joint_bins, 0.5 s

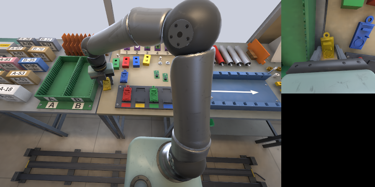R joints -14 27 42 102 -21 59 49, 382 357 12, 0 0 -100, 26 -97 0, 47. Torso joints 315. Camera 2 153 513, 54 3 -84, 5 -100 0

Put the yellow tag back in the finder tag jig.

128 128 128 128 128 128 128 82 128
